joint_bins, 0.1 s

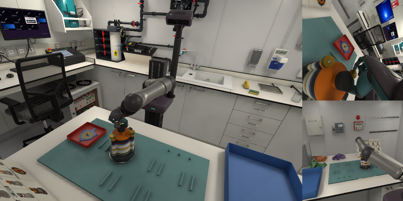R joints -45 65 -75 52 21 105 69, 581 82 163, -35 -1 -94, 3 -100 0, 14, tips 15 27 107, 18 67 108, 6 45 63, -10 41 56, -22 42 51. Torso joints 696. Base. Camera 1087 473 661, -81 -35 -47, -43 90 6

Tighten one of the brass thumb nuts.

128 128 128 128 128 128 128 62 129 128 127 128 128 128 128 129 129 128 127 129 128 129 127 128 128 128 128
